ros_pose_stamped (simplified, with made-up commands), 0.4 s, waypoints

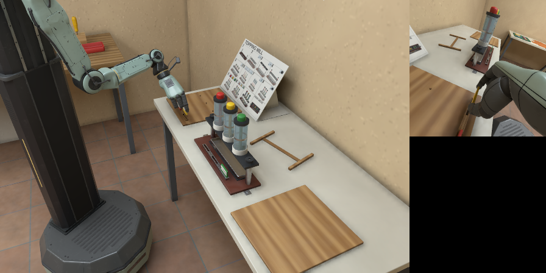R 310 451 85, 18 27 -95, 83 -56 0, 28, tips 19 23 149, 19 88 150, 8 52 82, -13 49 73. Base. Camera 1184 -657 898, -46 67 -58, 83 55 -2
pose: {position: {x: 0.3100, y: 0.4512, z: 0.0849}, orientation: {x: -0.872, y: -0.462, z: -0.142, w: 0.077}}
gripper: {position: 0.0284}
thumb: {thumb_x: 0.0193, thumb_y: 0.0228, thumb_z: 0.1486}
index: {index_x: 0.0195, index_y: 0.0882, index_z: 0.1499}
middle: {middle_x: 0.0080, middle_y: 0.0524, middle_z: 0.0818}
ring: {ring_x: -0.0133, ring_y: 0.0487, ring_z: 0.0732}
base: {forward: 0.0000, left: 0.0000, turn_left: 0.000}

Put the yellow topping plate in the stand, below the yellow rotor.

pose: {position: {x: 0.3725, y: 0.3990, z: 0.1066}, orientation: {x: -0.872, y: -0.462, z: -0.142, w: 0.076}}
gripper: {position: 0.0140}
thumb: {thumb_x: 0.0204, thumb_y: 0.0402, thumb_z: 0.1456}
index: {index_x: 0.0216, index_y: 0.0716, index_z: 0.1469}
middle: {middle_x: 0.0080, middle_y: 0.0524, middle_z: 0.0772}
ring: {ring_x: -0.0133, ring_y: 0.0503, ring_z: 0.0689}
base: {forward: -0.0001, left: 0.0000, turn_left: 0.000}
